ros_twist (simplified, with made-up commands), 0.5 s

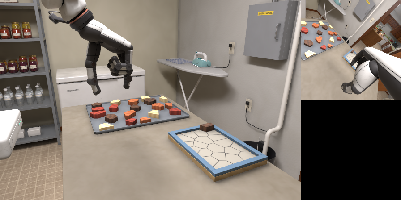R 516 -198 1115, 0 -7 -100, 96 26 -2, 53, tips 22 14 177, 22 116 178, 9 61 106, -14 57 93, -30 55 85. Base. Camera 382 -844 1283, 35 88 -32, 93 -38 -2

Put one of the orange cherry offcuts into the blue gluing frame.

twist: {linear: {x: 0.160, y: 0.162, z: -0.086}, angular: {x: -0.11, y: -0.05, z: 0.44}}
gripper: {position: 0.032}
thumb: {thumb_x: 0.000, thumb_y: 0.026, thumb_z: -0.002}
index: {index_x: 0.000, index_y: -0.030, index_z: -0.002}
middle: {middle_x: 0.000, middle_y: 0.000, middle_z: -0.004}
ring: {ring_x: -0.002, ring_y: 0.002, ring_z: -0.002}
little: {little_x: 0.002, little_y: 0.000, little_z: -0.004}
cmd_vel: {linear: {x: 0.000, y: 0.000}, angular: {z: 0.000}}
